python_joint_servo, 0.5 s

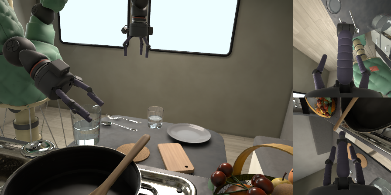R joints 37 6 81 39 112 18 -97, 651 -488 266, 85 -9 -52, -45 -64 -62, 48. L joints -14 48 3 77 -23 59 28, 618 51 339, 0 0 -100, 0 -100 0, 102. Torso joints 339. Camera 897 -958 472, -21 93 -30, 97 23 5
right.servo_j([0.638, 0.102, 1.407, 0.682, 1.951, 0.321, -1.701])
right.gripper.move(0.048)
left.servo_j([-0.248, 0.834, 0.060, 1.351, -0.402, 1.021, 0.480])
left.gripper.move(0.102)
torso.move(0.339)

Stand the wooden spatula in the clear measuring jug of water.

right.servo_j([0.581, 0.443, 1.421, 0.296, 2.503, 0.399, -2.024])
left.servo_j([-0.248, 0.833, 0.061, 1.353, -0.402, 1.020, 0.481])
